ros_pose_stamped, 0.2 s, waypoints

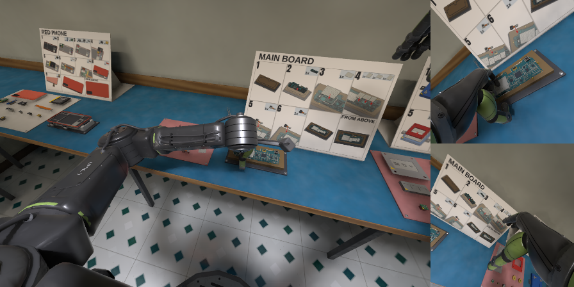R 533 -254 326, 0 0 -100, 100 0 0, 96, tips 15 -12 123, 21 106 124, 4 106 125, -13 107 122, -28 104 102. L 483 31 15, 2 0 -100, -100 -2 -2, 27, tips 16 -18 106, 16 -76 106, 6 -43 74, -10 -40 66, -21 -39 60. Base. Head 16 44. Camera 100 22 443, 69 20 -70, 27 -96 0
right_pose: {position: {x: 0.5329, y: -0.2544, z: 0.3260}, orientation: {x: -0.707, y: -0.707, z: 0.000, w: 0.001}}
right_gripper: {position: 0.0960}
right_thumb: {thumb_x: 0.0149, thumb_y: -0.0119, thumb_z: 0.1231}
right_index: {index_x: 0.0211, index_y: 0.1056, index_z: 0.1242}
right_middle: {middle_x: 0.0039, middle_y: 0.1062, middle_z: 0.1253}
right_ring: {ring_x: -0.0126, ring_y: 0.1067, ring_z: 0.1216}
right_little: {little_x: -0.0282, little_y: 0.1043, little_z: 0.1022}
left_pose: {position: {x: 0.4835, y: 0.0306, z: 0.0147}, orientation: {x: -0.715, y: 0.699, z: -0.008, w: 0.005}}
left_gripper: {position: 0.0271}
left_thumb: {thumb_x: 0.0161, thumb_y: -0.0176, thumb_z: 0.1063}
left_index: {index_x: 0.0164, index_y: -0.0761, index_z: 0.1058}
left_middle: {middle_x: 0.0062, middle_y: -0.0433, middle_z: 0.0738}
left_ring: {ring_x: -0.0098, ring_y: -0.0404, ring_z: 0.0658}
left_little: {little_x: -0.0210, little_y: -0.0389, little_z: 0.0597}
base: {forward: 0.0000, left: 0.0000, turn_left: 0.000}
head: {pan: 0.278, tilt: 0.769}

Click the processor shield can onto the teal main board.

right_pose: {position: {x: 0.5335, y: -0.2543, z: 0.3257}, orientation: {x: -0.707, y: -0.707, z: 0.001, w: 0.000}}
left_pose: {position: {x: 0.4828, y: 0.0304, z: 0.0193}, orientation: {x: -0.712, y: 0.702, z: -0.001, w: 0.001}}
left_gripper: {position: 0.0275}
left_thumb: {thumb_x: 0.0160, thumb_y: -0.0174, thumb_z: 0.1062}
left_index: {index_x: 0.0154, index_y: -0.0763, index_z: 0.1095}
left_middle: {middle_x: 0.0062, middle_y: -0.0434, middle_z: 0.0735}
left_ring: {ring_x: -0.0099, ring_y: -0.0395, ring_z: 0.0643}
left_little: {little_x: -0.0215, little_y: -0.0402, little_z: 0.0582}
base: {forward: 0.0009, left: 0.0000, turn_left: -0.001}
